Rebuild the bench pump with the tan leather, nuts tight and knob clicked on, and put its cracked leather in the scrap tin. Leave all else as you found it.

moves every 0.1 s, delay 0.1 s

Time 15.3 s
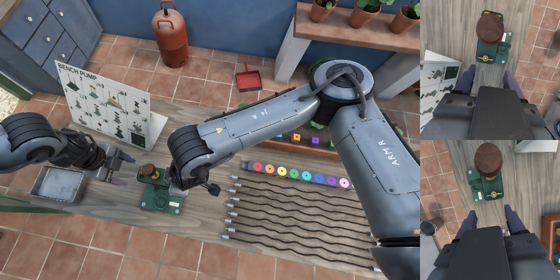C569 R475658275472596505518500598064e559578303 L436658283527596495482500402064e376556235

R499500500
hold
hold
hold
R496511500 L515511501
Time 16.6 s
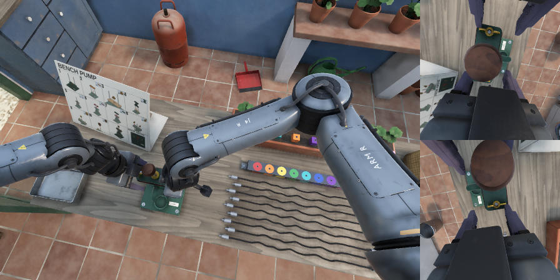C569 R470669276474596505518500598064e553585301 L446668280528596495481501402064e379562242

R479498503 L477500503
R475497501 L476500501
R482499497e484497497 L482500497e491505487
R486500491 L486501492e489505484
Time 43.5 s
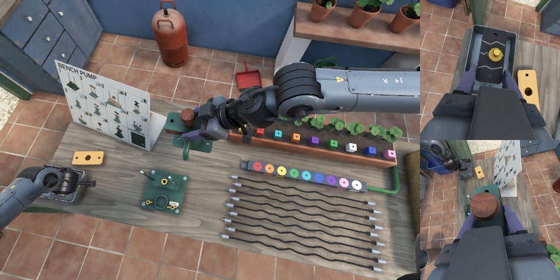C569 R486626309428569513518500598060e610565294 L351704280438578510516500599059e374599217

L498520502500499498500e507515499
L499524501500499498500e508517500
L499521502500500498500e507515500
L499516502e506512499
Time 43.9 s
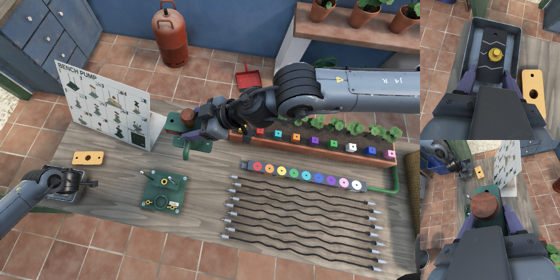C569 R486626309428569513518500598060e610565294 L351712280440580509515500599059e377605217

L499510501500500499500e505508499
L499504501e503505500
L499500502
hold
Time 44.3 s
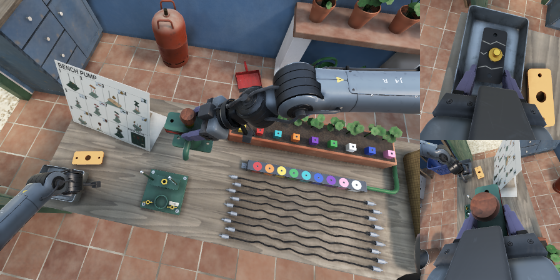C569 R486626309428569513518500598060e610565294 L351716280442581509515500599059e379608217

hold
hold
L499500501500500500510
L499500501500500500509
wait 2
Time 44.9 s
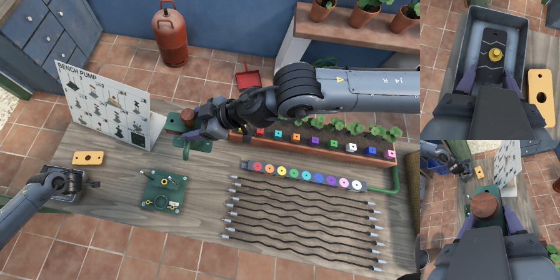C569 R486626309428569513518500598060e610565294 L351716280442581509515500599066e379608217

hold
hold
L500491501
L500477501e493495487
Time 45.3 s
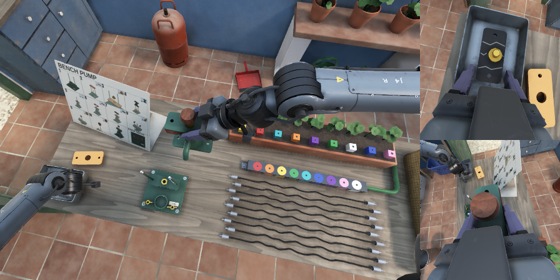C569 R486626309428569513518500598060e610565294 L351715280442581509515500599068e378607216

L505467500501499502500e493498480
L515464497501496504500e498506481
L526471506500494504500e510520493
L534483521500493502500e526535509
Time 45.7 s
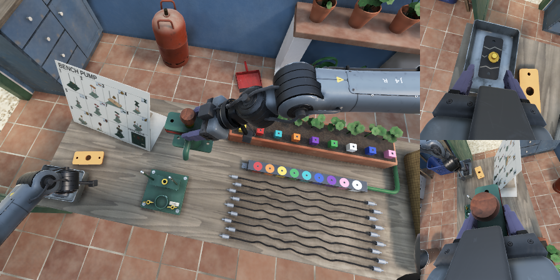C569 R486626309428568513518500598060e610565294 L355702280438578507511500599068e378610209

L536492535500492501500e537541522
L530496544500493501500e540535530
L523498548500495500500e536522534
L518498550500496500500e530510538
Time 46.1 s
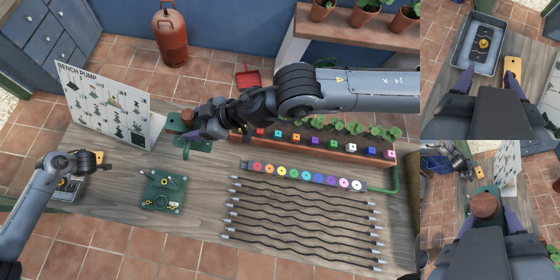C569 R486626309428569513518500598060e610565294 L369699295437578501501500600068e393624221

L513503541500497501500e523500535
L508512525501498501500
L502513511501499500500
L499507504
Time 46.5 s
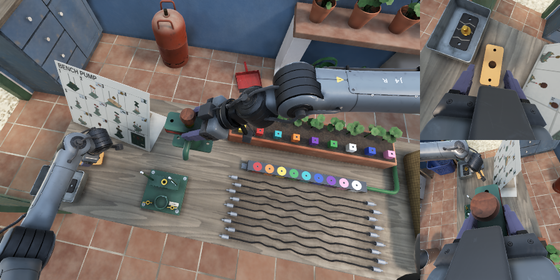C569 R486626309428568513518500598060e610565294 L373702309437578497496500600068e401624233

hold
hold
hold
hold
L503510502500501500500
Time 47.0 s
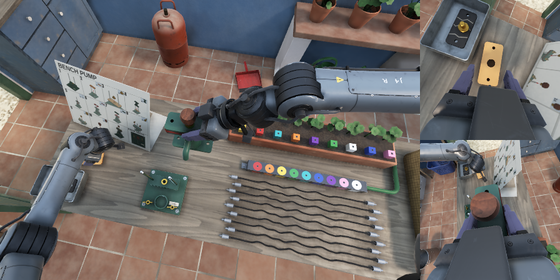C569 R486626309428569513518500598060e610565294 L373703310437578498496500600068e401624233

L506520504
L506522504500501500500
L503517503
L500515501
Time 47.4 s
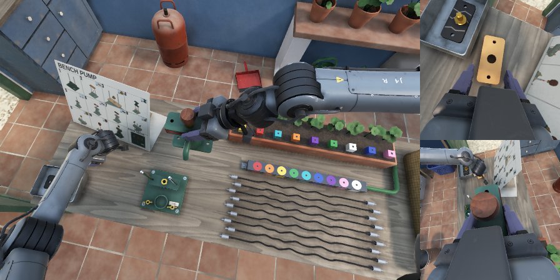C569 R486626309428569513518500598060e610565294 L375711310437578498497500600068e404624236

L500513501
L500508502
L500502502
hold
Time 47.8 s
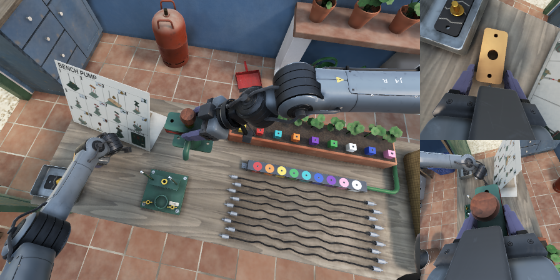C569 R486626309428569513518500598060e610565294 L375715311437578498498500600068e406624238

hold
L500499501500501500460
L500499501500501500460
L499500501500500500460
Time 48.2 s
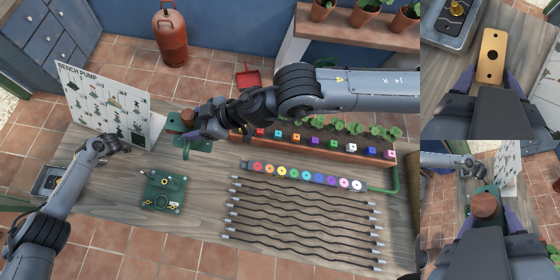C569 R486626309428569513518500598060e610565294 L375715310437578499498500600068e406624237

hold
L500499502500500500460
L500499502500500500490
L500497502500500500490
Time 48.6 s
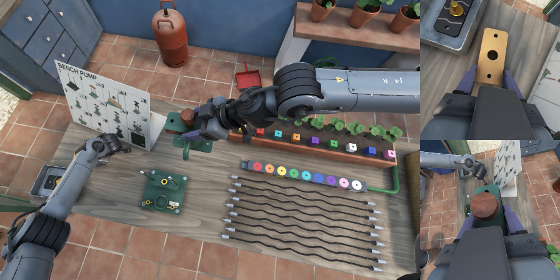C569 R486626309428569513518500598060e610565294 L375715310437578499498500600059e406624238

L500485501500500500490
L500472501500501500500
L497464500500508500500e477495481
L496463499500516500500e469490475
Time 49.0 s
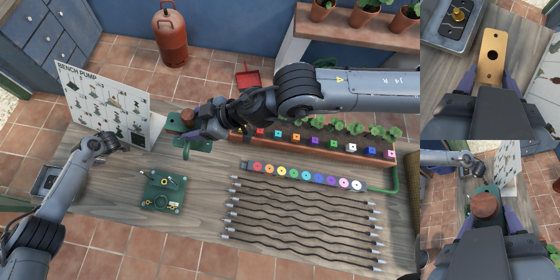C569 R486626309428569513518500598060e610565294 L375707311437578500501500600059e400624232

L495468498500522500500e465485473
L497476497500525500500
L500480498500526500500
L504481499500526500500
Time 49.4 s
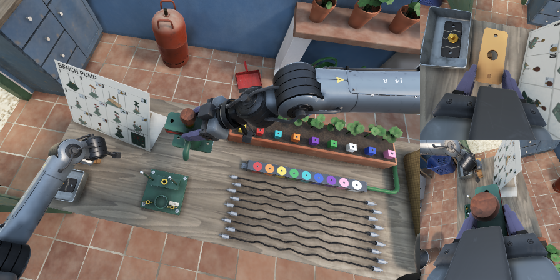C569 R486626309428569513518500598060e610565294 L374694309441578522534500594059e385615220

L508481500500526500500
L510482500500526500500
L513482500500526500500
L517482500500526500500
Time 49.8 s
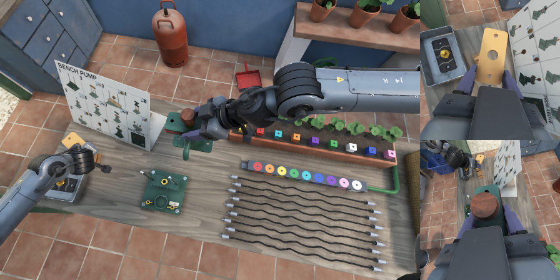C569 R486626309428569513518500598060e610565294 L378686309454578543568500573059e374603211

L520483500500526500500
L521484499500526500500
L523485499500526499500e490480486
L525485498501526499500e492481488
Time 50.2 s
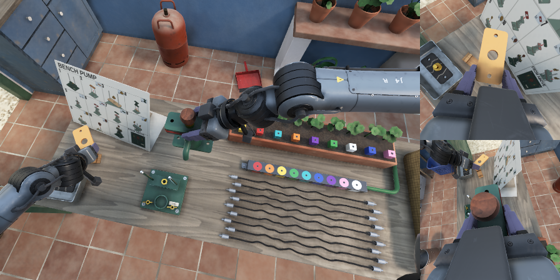C569 R486626309428569513518500598060e610565294 L387679308474578557591500541059e369595203

L527485497500526500500
L528486495500526500500
L529487495500526500500
L530488494500526500500
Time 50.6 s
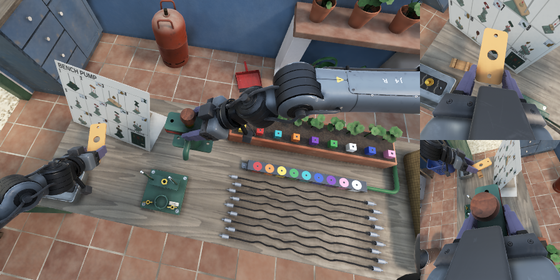C569 R486626309428569513518500598060e610565294 L399673306498578563600500503059e367589199

L531488493500526499500
L530488492500526499500
L530489490500526500500
L530490489500526500500
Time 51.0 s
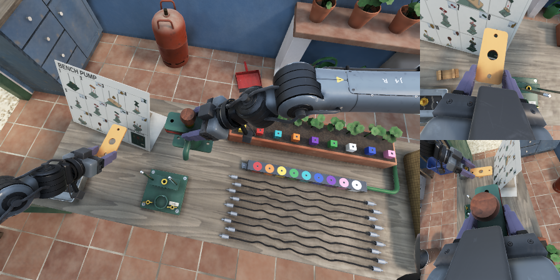C569 R486626309428569513518500598060e610565294 L413668302523578558593500463059e366586198

L530490489500526500500
L529490489500525499500
L527492488500525499500
L525493488500526500500
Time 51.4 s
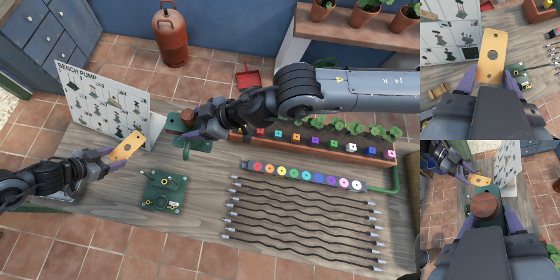C569 R486626309428569513518500598060e610565294 L426664296544578545572500431059e366586201

L524493488500526500500
L522493489500526500500e503500520
L519494489500526500500
L517494489500526500500
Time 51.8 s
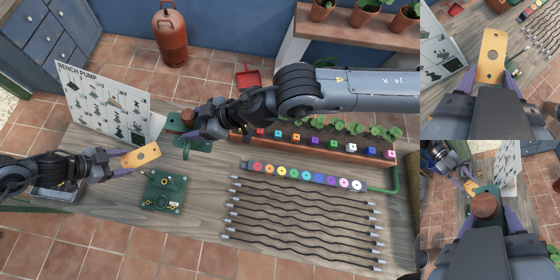C569 R486626309428569513518500598060e610565294 L436661291558578525539500408059e368587209

L516495490499526500500
L514497492499526500500
L512500494500526500500
L509505495500523500500
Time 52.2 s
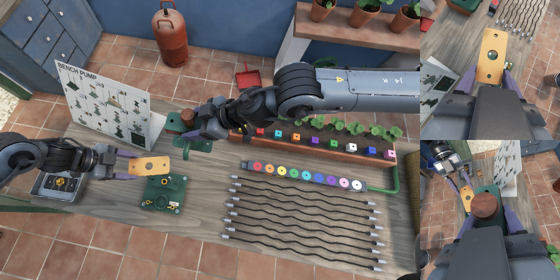C569 R486626309428568513518500598060e610565294 L443659286563578500500500400059e372588221

L505514497500515500500
L502520499500506500500
L500514499
hold
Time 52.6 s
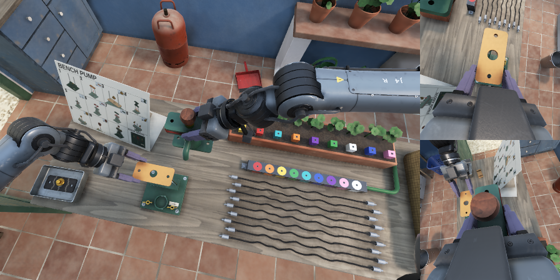C569 R486626309428569513518500598060e610565294 L445666285562577488481499402059e375591227

L500500502
L500500502
hold
hold
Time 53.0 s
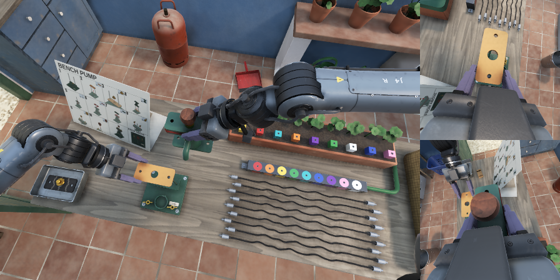C569 R486626309428569513518500598060e610565294 L445666285562578488482500402059e375591227

hold
L500501501
L501503502
L501505502
L500505501
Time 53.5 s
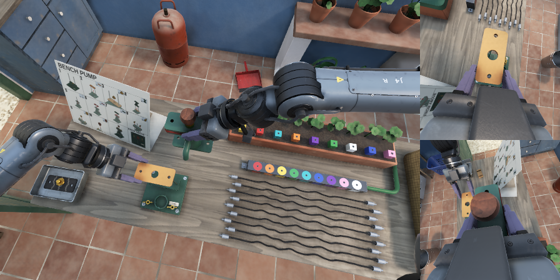C569 R486626309428569513518500598060e610565294 L445668285562578488482500402059e375591228

L499504501
L499504501
L500505501
L500505501
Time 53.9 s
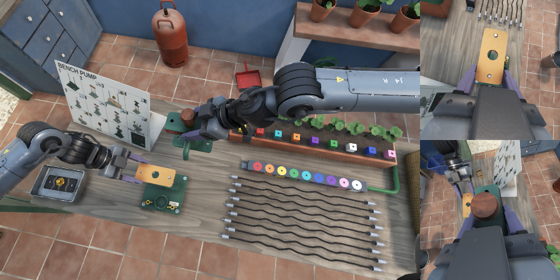C569 R486626309428569513518500598060e610565294 L445670285562578488482500402059e376592228

L500504501
L500504501
L500504501
L500504501
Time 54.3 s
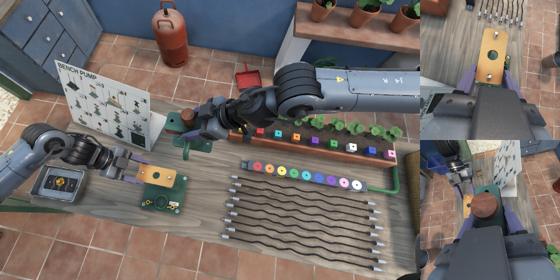C569 R486626309428569513518500598060e610565294 L445672285562578488482500402059e376593228

hold
hold
hold
L500514502
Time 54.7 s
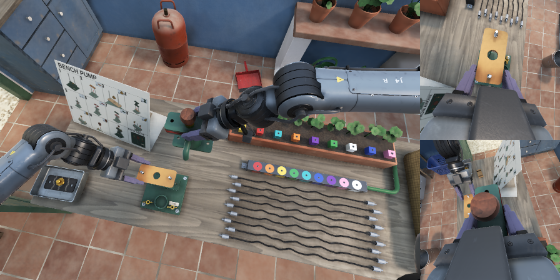C569 R486626309428569513518500598060e610565294 L445673285562578488482500402059e376593228

L500529502
L501537501
L499540501e510513507
L500542501
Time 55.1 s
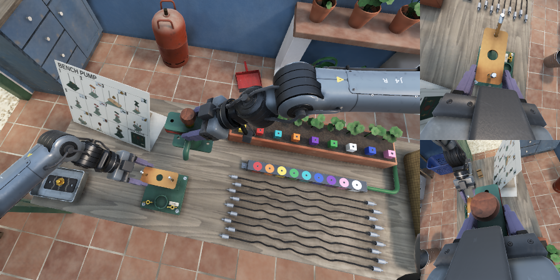C569 R486626309428569513518500598060e610565294 L445688285562577488482499402059e380599231

L500540501
L500533501
L500525501
L500517501
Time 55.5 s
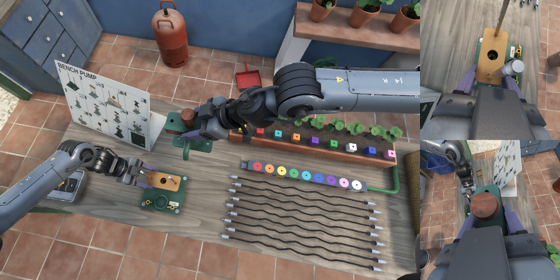C569 R486626309428569513518500598060e610565294 L445703285562577488482499402059e386606234

L500512501
hold
L500504501
hold
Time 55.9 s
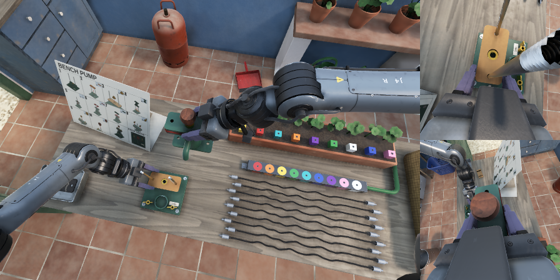C569 R486626309428569513518500598060e610565294 L445706285562578488482500402059e387607235

hold
L500500501
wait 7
L500500501500500500510
L500500501500500500509
hold
hold
hold
hold
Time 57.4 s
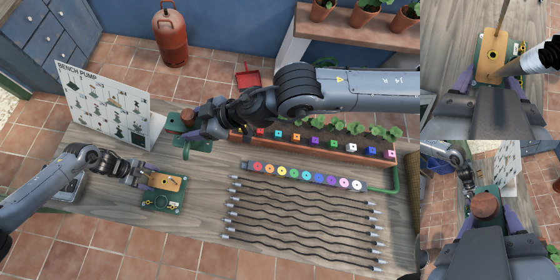C569 R486626309428569513518500598060e610565294 L445706285562578488482500402069e387607235

L496498502
L484493504
L470489506500499500500
L459488506500494500500
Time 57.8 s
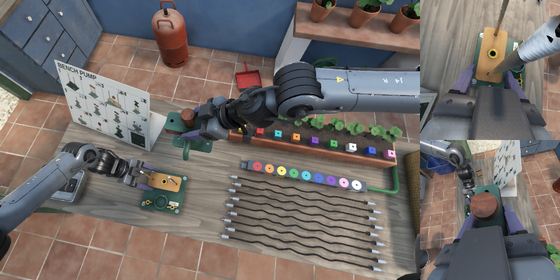C569 R487626309428569513518500598060e610565294 L441704286562578489482500402068e385605234

L453490504500488500500
L448494500500481500500
L446497499501476500500
L445498499501473500500
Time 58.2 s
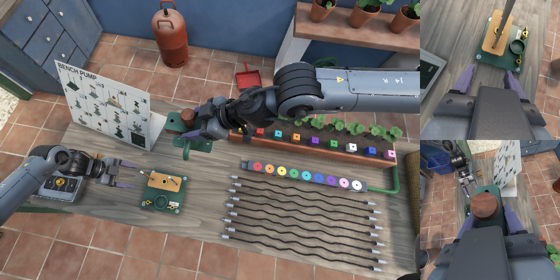C569 R486626309428569513518500598060e610565294 L420700286563578502504500400068e377601221

L445498501500472500500
L445497502500473500500
L444497503500473500500
L443498502500473500500
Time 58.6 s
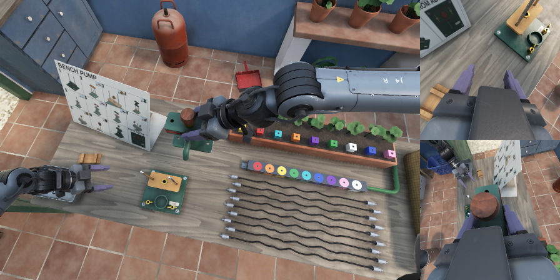C569 R486626309428569513518500598060e610565294 L395700286557578527544500410068e371598207

L444498502500473501500
L444497502501473501500
L445497502501473500500
L445498501500473500500e497495487
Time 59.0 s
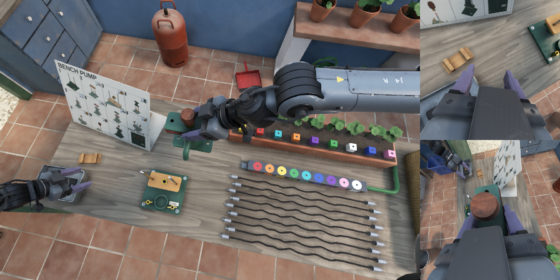C569 R486626309428569513518500598060e610565294 L371699286541578548576500435068e369596198

L446498501500473500500
L447498500500474500500
L453502498500476501500
L470509499501484501500
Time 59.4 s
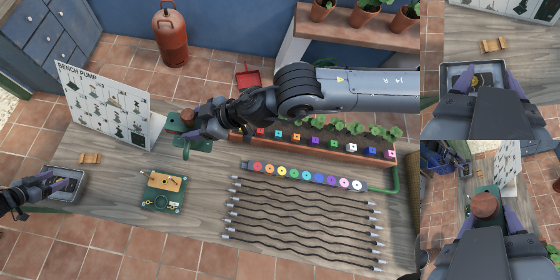C569 R486626309428569513518500598060e610565294 L347698285519578560595500470068e369596194

L486514501501492500500
L496510502500497500500
L499503502
hold
